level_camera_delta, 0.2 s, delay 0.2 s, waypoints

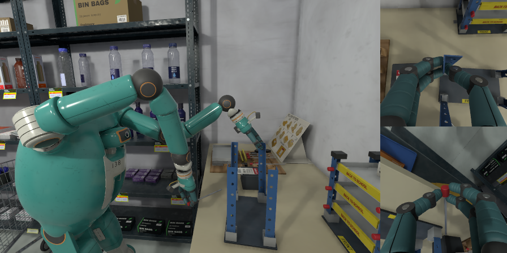R -16 496 796, 12 97 23, -55 -13 83, 7, tips 0 -10 145, 12 16 146, -12 11 147. L 291 285 865, 59 80 -13, -22 1 -97, 0, tips 0 6 144, 12 -6 145, -12 -6 146. Base. Camera 539, -1 21 98, 100 3 0

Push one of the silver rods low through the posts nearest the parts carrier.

R478492550520534502494t500513495i500489496m500489495 L497509501499501502500t500478486i500518490m500519490 B500500500
